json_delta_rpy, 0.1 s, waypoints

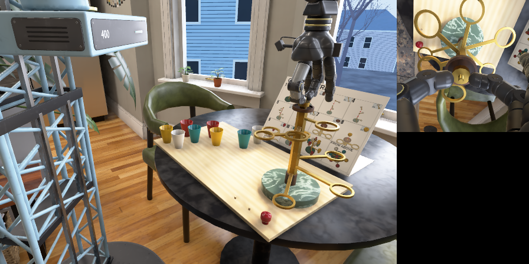R 656 134 307, 0 0 -100, 63 78 0, 21, tips 0 -26 159, 30 95 176, 0 19 162, -30 94 176. Base. Camera 452 -563 513, -11 91 -41, 99 12 -1

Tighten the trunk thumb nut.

{"arm": {"position": {"x": 1.7, "y": -3.9, "z": -4.6}, "rotation": {"roll": -0.1, "pitch": 0.0, "yaw": -38.9}, "grip": 0.04, "thumb": {"thumb_x": 0.0, "thumb_y": 15.9, "thumb_z": -8.9}, "index": {"index_x": 0.0, "index_y": 0.6, "index_z": -0.2}, "middle": {"middle_x": 0.0, "middle_y": -27.5, "middle_z": -17.0}, "ring": {"ring_x": 0.0, "ring_y": 0.1, "ring_z": -0.1}}, "base": {"forward": -0.2, "left": -0.8, "turn_left": 0.0}}
